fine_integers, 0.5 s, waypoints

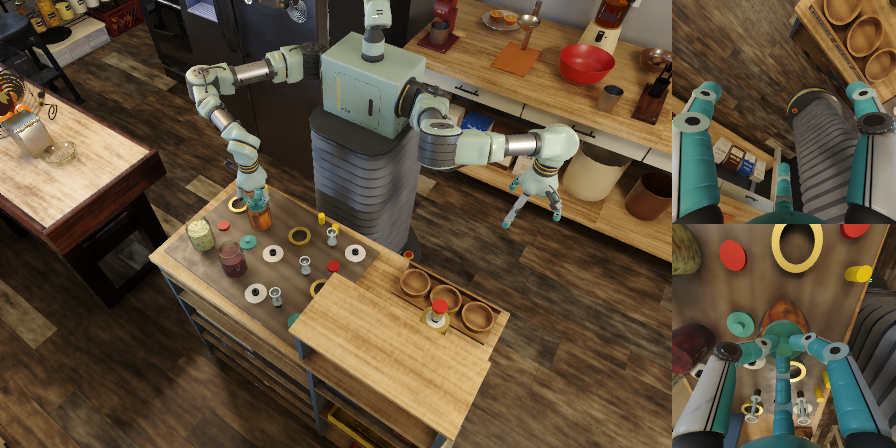R 469 -143 130, 0 0 -100, -88 47 0, 13, tips 0 -15 146, 13 7 146, -13 6 146. L 163 587 281, 0 0 -100, 96 -27 0, 142, tips 0 82 147, 71 -41 147, -71 -41 147. Base. Camera 1094 626 1221, -50 -36 -79, -57 82 -1
46872,-14287,13030,-16154,26922,-51,1337,0,-1494,14583,1313,731,14624,-1276,596,14587,16328,58695,28054,25010,19002,-3,14210,0,8201,14657,7109,-4105,14653,-7109,-4104,14653,0,0,0

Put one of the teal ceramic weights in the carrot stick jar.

46850,-14318,13091,-16150,26924,-55,1802,0,-1806,14608,1568,860,14675,-1529,732,14643,16310,58695,28056,25006,18998,-13,14210,0,8202,14656,7110,-4106,14652,-7110,-4105,14652,5,15,3
